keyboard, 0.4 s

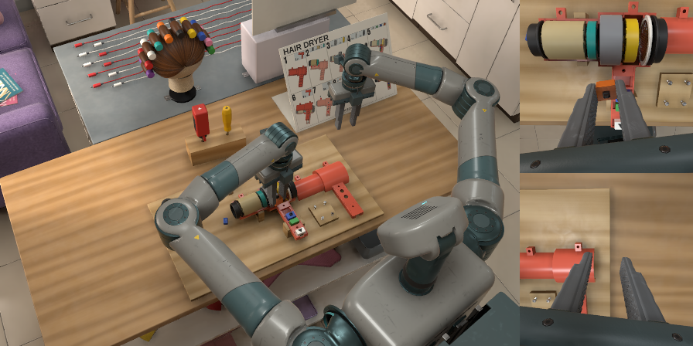R 269 1323 1171, 0 100 0, 95 0 30, 38. L 54 1362 918, 0 100 -1, 82 1 58, 25. Base. Camera 1502, 0 80 59, 100 0 0

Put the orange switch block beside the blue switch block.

L> d13 f30 w2 e4 x7
